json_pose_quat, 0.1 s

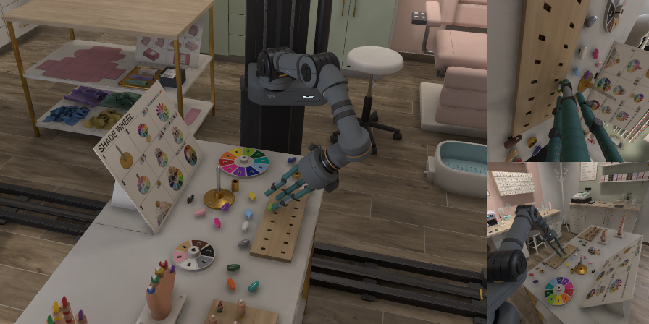R 606 -30 58, -18 -65 -74, 74 -59 34, 36. Base. Camera 1769 -139 985, -82 1 -57, 1 100 1
{"arm": {"position": [0.606, -0.030, 0.058], "rotation": [0.285, 0.863, 0.355, -0.219], "gripper": 0.036}, "base": [0.000, 0.000, 0.000]}

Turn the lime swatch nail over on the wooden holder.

{"arm": {"position": [0.604, -0.035, 0.057], "rotation": [0.223, 0.887, 0.365, -0.171], "gripper": 0.051}}
